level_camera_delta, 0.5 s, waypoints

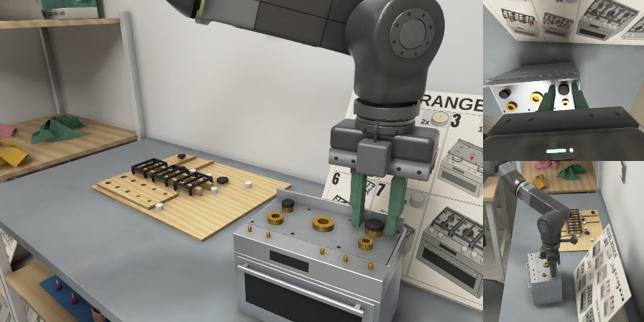R 158 247 418, 0 100 0, 83 0 -55, 31. Base. Camera 393, -1 36 93, 100 4 0

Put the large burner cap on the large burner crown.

R485476529500500500497 B500500500
